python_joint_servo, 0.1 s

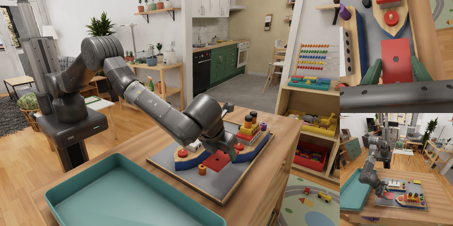R joints -1 76 34 -146 -70 83, 806 188 882, 3 53 -85, 100 -6 0, 57. Torso joints 479. Base. Camera 1042 -306 1271, -63 66 -41, 74 67 -6
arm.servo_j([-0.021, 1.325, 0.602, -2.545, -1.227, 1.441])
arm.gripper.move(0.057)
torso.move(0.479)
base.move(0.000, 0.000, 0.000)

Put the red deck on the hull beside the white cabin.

arm.servo_j([-0.033, 1.232, 0.683, -2.548, -1.237, 1.451])
arm.gripper.move(0.047)
